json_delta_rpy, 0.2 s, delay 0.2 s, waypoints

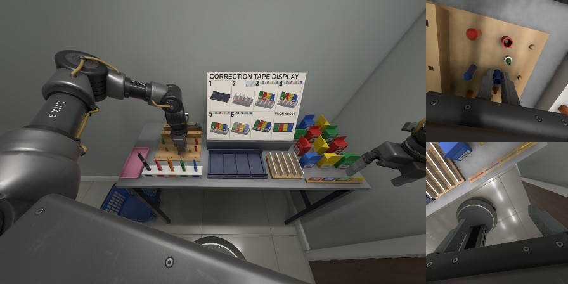R 445 -385 210, 0 0 -100, 0 -100 0, 110. L 520 287 27, 0 0 -100, -97 -26 0, 16. Camera 125 21 598, 63 18 -76, 27 -96 0

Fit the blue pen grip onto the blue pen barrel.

{"right": {"position": {"x": -0.5, "y": -0.2, "z": 0.1}}, "left": {"position": {"x": -0.2, "y": -0.5, "z": 14.3}, "rotation": {"roll": -0.3, "pitch": 0.1, "yaw": 0.0}, "grip": 0.00}}
